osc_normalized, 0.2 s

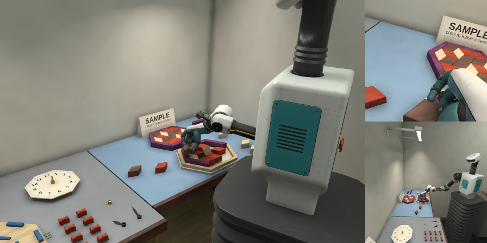R 465 -365 77, 19 37 -91, 90 -44 1, 19, tips 17 23 107, 17 69 108, 6 45 63, -10 43 56, -22 42 51. Base. Camera -103 721 730, 44 -81 -39, -87 -49 2

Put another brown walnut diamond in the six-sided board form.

[-0.177, -0.119, -0.033, -0.001, 0.000, 0.080, 0.92, 0.000, 0.000, 0.000, 0.000, 0.000, 0.000, 0.000, 0.000, 0.000, 0.000, 0.000, 0.000, 0.000, 0.000, 0.000, 0.000, 0.000, 0.000]
